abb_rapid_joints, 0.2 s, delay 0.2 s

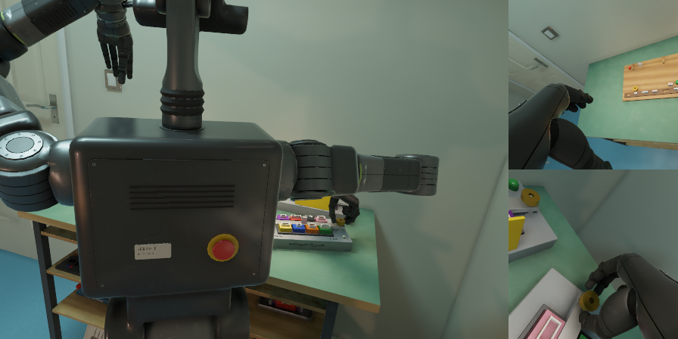R joints 63 77 -78 101 49 -95 121, 383 -542 78, 0 0 -100, -7 -100 0, 30, tips 14 24 124, 24 70 126, 6 69 125, -10 41 62, -22 40 56. L joints 118 34 -60 106 88 -115 70, 386 124 500, 0 0 -100, -100 0 0, 96, tips 15 12 123, 21 -106 124, 4 -106 125, -13 -107 122, -28 -104 102. Torso joints 312. Base. Camera -529 19 598, 91 -24 -34, -23 -97 9
T_ROB_R: MoveAbsJ [63.2,76.8,-78.1,100.9,48.5,-95.2,121.3], vmax, fine, tool0;
T_ROB_R: g_MoveTo 30.2;
T_ROB_R: Set_thumb [14.4,24.2,124.0];
T_ROB_R: Set_index [24.1,69.7,125.6];
T_ROB_R: Set_middle [6.0,69.1,125.3];
T_ROB_R: Set_ring [-9.8,41.2,61.7];
T_ROB_R: Set_little [-21.6,40.1,55.7];
T_ROB_L: MoveAbsJ [117.6,33.7,-60.1,106.3,87.7,-115.2,69.7], vmax, fine, tool0;
T_ROB_L: g_MoveTo 96.0;
T_ROB_L: Set_thumb [15.1,12.0,123.1];
T_ROB_L: Set_index [21.1,-105.7,124.2];
T_ROB_L: Set_middle [4.0,-106.2,125.3];
T_ROB_L: Set_ring [-12.5,-106.9,121.5];
T_ROB_L: Set_little [-28.1,-104.4,102.2];
Set_torso [311.9];
Set_base [0.0,0.0,0.0];

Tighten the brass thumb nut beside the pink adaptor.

T_ROB_R: MoveAbsJ [57.8,92.5,-79.6,109.6,43.5,-54.7,80.6], vmax, fine, tool0;
T_ROB_R: g_MoveTo 30.7;
T_ROB_R: Set_thumb [14.7,24.6,124.1];
T_ROB_R: Set_index [24.0,69.1,125.6];
T_ROB_R: Set_middle [6.0,70.1,125.2];
T_ROB_R: Set_ring [-9.8,40.2,64.7];
T_ROB_R: Set_little [-21.8,40.1,58.9];
